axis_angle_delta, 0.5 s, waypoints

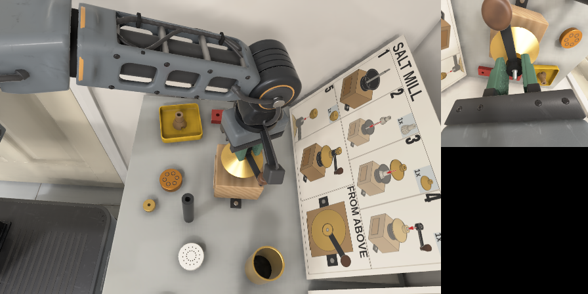R 669 159 910, 0 0 -100, -90 -43 0, 23. Camera 596 -111 1380, 5 49 -87, 100 5 8

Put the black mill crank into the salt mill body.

position: 0.0 0.0 -0.1; rotation: 0.01 -0.05 1.00 0.4; gripper: 3.6
